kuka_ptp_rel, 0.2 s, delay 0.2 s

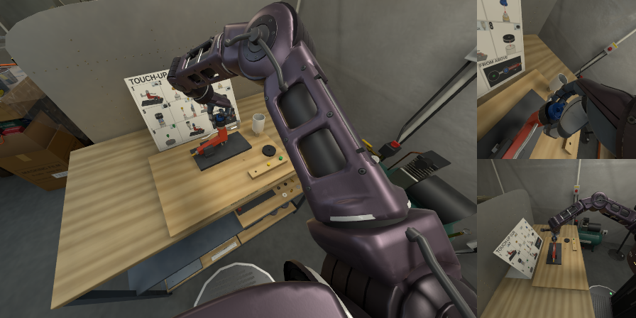R joints 118 2 -142 66 108 -81 121, 599 -111 1031, 0 0 -100, 28 -96 0, 43, tips 9 11 104, 20 66 105, 5 66 105, -8 33 52, -18 33 47. Torso joints 664. Base. Camera 125 -25 1380, 61 -20 -77, -31 -95 0

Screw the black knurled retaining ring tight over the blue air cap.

PTP_REL {A1 2.09, A2 2.50, A3 0.52, A4 6.28, A5 -4.00, A6 4.93, A7 -3.18}
GRIP(44.8)
SET_thumb({thumb_x 1.2, thumb_y -0.5, thumb_z 0.0})
SET_ring({ring_x 0.0, ring_y 0.0, ring_z 1.2})
SET_little({little_x 0.0, little_y 0.0, little_z 1.3})
